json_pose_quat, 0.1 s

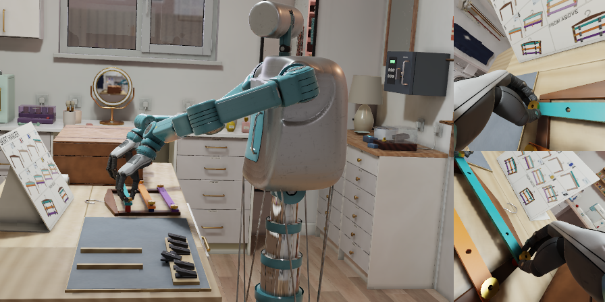R 564 -246 61, 0 0 -100, 90 44 0, 17, tips 15 31 124, 24 63 125, 6 62 125. L 539 71 61, 0 1 -100, -73 -68 -1, 16, tips 16 -30 124, 24 -60 125, 6 -62 125. Base. Camera 559 2048 530, -16 -97 -15, -99 16 5
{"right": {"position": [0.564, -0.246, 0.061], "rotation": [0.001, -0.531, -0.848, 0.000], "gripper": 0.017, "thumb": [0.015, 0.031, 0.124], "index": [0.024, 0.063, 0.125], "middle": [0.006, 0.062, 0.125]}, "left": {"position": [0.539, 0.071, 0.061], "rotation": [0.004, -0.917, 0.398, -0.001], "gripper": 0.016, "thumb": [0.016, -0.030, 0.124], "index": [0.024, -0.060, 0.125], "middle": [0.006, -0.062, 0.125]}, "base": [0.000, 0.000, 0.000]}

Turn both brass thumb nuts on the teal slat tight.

{"right": {"position": [0.565, -0.245, 0.060], "rotation": [0.001, -0.694, -0.720, 0.002], "gripper": 0.002, "thumb": [0.016, 0.042, 0.121], "index": [0.023, 0.057, 0.123], "middle": [0.006, 0.056, 0.123]}, "left": {"rotation": [0.004, -0.814, 0.580, -0.001], "gripper": 0.001, "thumb": [0.016, -0.047, 0.118], "index": [0.022, -0.052, 0.122], "middle": [0.005, -0.054, 0.121]}}
